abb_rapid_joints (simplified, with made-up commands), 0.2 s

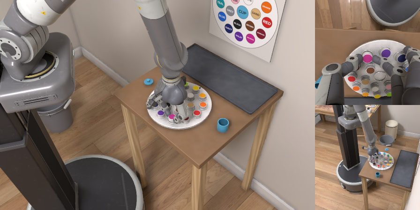R joints 24 44 18 125 -48 20 -94, 467 -50 844, -1 2 -100, -49 87 2, 21, tips 0 -23 175, 30 97 175, 0 21 178, -30 98 175. Torso joints 853. Base. Camera 312 -786 1687, 10 69 -72, 98 -21 -7
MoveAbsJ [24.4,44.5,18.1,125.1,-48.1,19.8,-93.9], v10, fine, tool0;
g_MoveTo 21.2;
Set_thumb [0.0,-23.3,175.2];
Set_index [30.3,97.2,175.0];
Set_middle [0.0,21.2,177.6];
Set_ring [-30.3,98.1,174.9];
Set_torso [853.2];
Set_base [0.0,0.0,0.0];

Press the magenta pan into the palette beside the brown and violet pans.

MoveAbsJ [23.2,45.9,16.8,124.5,-48.6,18.4,-92.6], v50, fine, tool0;
g_MoveTo 6.2;
Set_thumb [0.0,-0.1,165.3];
Set_index [30.3,96.4,175.1];
Set_middle [0.0,-14.4,159.8];
Set_ring [-30.3,95.4,176.0];
Set_base [0.1,0.0,0.0];
